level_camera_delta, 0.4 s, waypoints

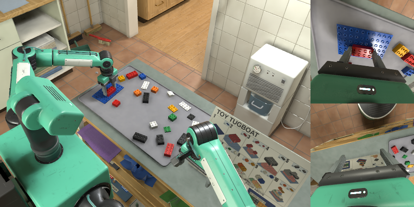R 144 903 539, 0 100 0, -69 0 72, 110. L -241 1125 1185, 0 100 0, 58 0 81, 63. Base. Camera 1158, 1 72 69, 100 -1 0

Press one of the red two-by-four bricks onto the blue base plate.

R500500502500500500500 L501499501500498500510 B500500500
